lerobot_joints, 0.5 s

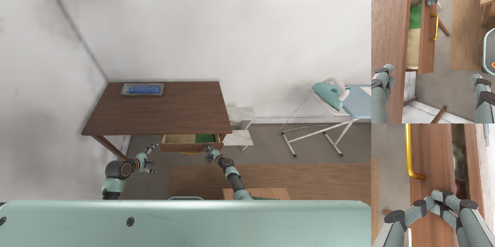R joints -4 1 62 74 -23 -73, 494 -155 745, 72 37 -59, 63 1 78, 0, tips 0 -7 144, 12 5 146, -12 0 144. L joints -31 6 127 25 -66 -4, 361 176 921, 47 -34 -81, -87 -2 -50, 126, tips 0 75 146, 12 -74 147, -12 -74 146. Torso joints 844. Base. Head 0 55. Camera 122 0 1600, 57 0 -82, 0 -100 0
{"right_j1.pos": -4.3, "right_j2.pos": 0.5, "right_j3.pos": 61.8, "right_j4.pos": 74.3, "right_j5.pos": -23.0, "right_j6.pos": -72.8, "right_grip.pos": 0, "right_thumb_x.pos": 0.0, "right_thumb_y.pos": -7.2, "right_thumb_z.pos": 144.4, "right_index_x.pos": 11.5, "right_index_y.pos": 5.1, "right_index_z.pos": 145.8, "right_middle_x.pos": -11.5, "right_middle_y.pos": -0.1, "right_middle_z.pos": 144.2, "left_j1.pos": -30.7, "left_j2.pos": 6.1, "left_j3.pos": 126.6, "left_j4.pos": 24.9, "left_j5.pos": -65.7, "left_j6.pos": -4.0, "left_grip.pos": 100, "left_thumb_x.pos": 0.0, "left_thumb_y.pos": 75.2, "left_thumb_z.pos": 145.6, "left_index_x.pos": 11.5, "left_index_y.pos": -73.9, "left_index_z.pos": 146.9, "left_middle_x.pos": -11.5, "left_middle_y.pos": -74.2, "left_middle_z.pos": 146.3, "t1.pos": 844.5, "forward.pos": 0.0, "left.pos": 0.0, "turn_left.pos": 0.0, "pan.pos": 0.1, "tilt.pos": 54.9}

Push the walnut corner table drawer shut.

{"right_j1.pos": 4.3, "right_j2.pos": 0.3, "right_j3.pos": 52.1, "right_j4.pos": 78.6, "right_j5.pos": -22.2, "right_j6.pos": -77.9, "right_grip.pos": 0, "right_thumb_x.pos": 0.0, "right_thumb_y.pos": -6.1, "right_thumb_z.pos": 143.3, "right_index_x.pos": 11.5, "right_index_y.pos": 5.7, "right_index_z.pos": 145.5, "right_middle_x.pos": -11.5, "right_middle_y.pos": 5.0, "right_middle_z.pos": 145.8, "left_j1.pos": -30.6, "left_j2.pos": 6.1, "left_j3.pos": 126.5, "left_j4.pos": 24.9, "left_j5.pos": -65.7, "left_j6.pos": -4.0, "left_grip.pos": 100, "left_thumb_x.pos": 0.0, "left_thumb_y.pos": 74.9, "left_thumb_z.pos": 145.9, "left_index_x.pos": 11.5, "left_index_y.pos": -73.6, "left_index_z.pos": 147.0, "left_middle_x.pos": -11.5, "left_middle_y.pos": -74.3, "left_middle_z.pos": 146.2, "t1.pos": 844.6, "forward.pos": -0.1, "left.pos": 0.0, "turn_left.pos": 0.0, "pan.pos": 0.1, "tilt.pos": 54.9}
